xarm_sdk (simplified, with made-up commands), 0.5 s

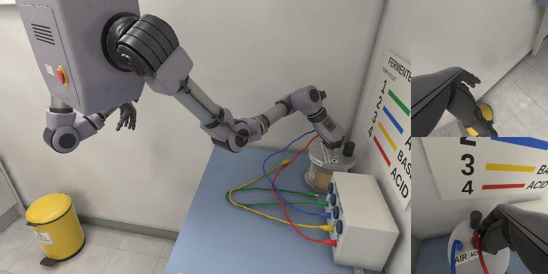R 632 -443 175, 42 8 -90, -9 -99 -13, 0, tips 12 35 126, 21 58 128, 5 43 122, -12 43 56, -28 41 51. L 211 306 154, -47 -2 -88, -78 -47 42, 96, tips 15 12 123, 26 -105 124, 5 -106 125, -16 -106 122, -40 -102 103. Base. Camera -289 -712 713, 61 62 -50, 70 -72 -4
right.set_servo_cartesian([631.7, -442.9, 174.6, -171.9, -24.2, -8.7])
right.set_gripper_position(2)
right.move_thumb(12.0, 35.2, 125.5)
right.move_index(21.3, 57.7, 127.5)
right.move_middle(5.0, 43.2, 122.3)
right.move_ring(-11.8, 43.5, 55.5)
right.move_little(-27.9, 40.7, 50.6)
left.set_servo_cartesian([211.3, 306.2, 153.6, 154.3, 12.0, -64.7])
left.set_gripper_position(850)
left.move_thumb(15.0, 12.0, 123.1)
left.move_index(25.9, -105.4, 124.4)
left.move_middle(5.0, -106.2, 125.3)
left.move_ring(-16.1, -106.3, 121.7)
left.move_little(-39.7, -102.0, 103.2)
base.move(0.0, 0.0, 0.0)

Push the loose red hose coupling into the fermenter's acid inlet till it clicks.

right.set_servo_cartesian([634.8, -439.8, 173.0, -171.8, -23.8, -8.8])
right.set_gripper_position(0)
right.move_thumb(17.1, 63.5, 115.3)
right.move_index(19.4, 37.8, 120.7)
right.move_middle(5.0, 39.8, 120.1)
right.move_ring(-11.7, 43.6, 55.5)
right.move_little(-27.7, 40.8, 50.6)
left.set_servo_cartesian([210.8, 306.8, 153.6, 154.3, 12.1, -64.7])
base.move(-0.1, -0.1, 0.0)
